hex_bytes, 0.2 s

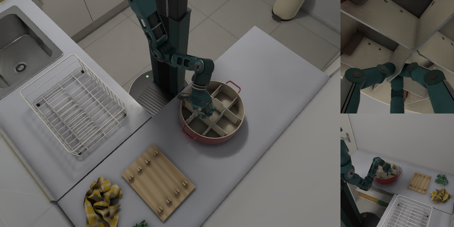R 154 1027 430, 32 90 -30, 68 -1 73, 3, tips 0 -12 153, 7 4 153, -7 4 152. Base. Camera 1115, -1 92 39, 100 1 0

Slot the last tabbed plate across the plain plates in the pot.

7EB80A7C7800800800F648007D180181F80B7FA7E280A7F9800800800
